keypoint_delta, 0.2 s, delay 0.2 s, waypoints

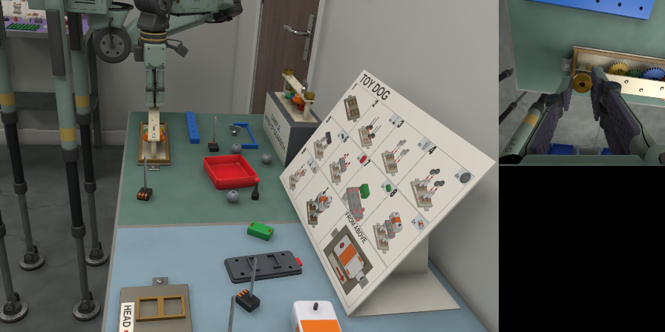R -210 408 1118, 1 100 0, 32 0 -95, 24. Base. Camera 497, 5 46 89, 100 -10 0

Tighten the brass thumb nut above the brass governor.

R501500500525500475474500525 B500500500
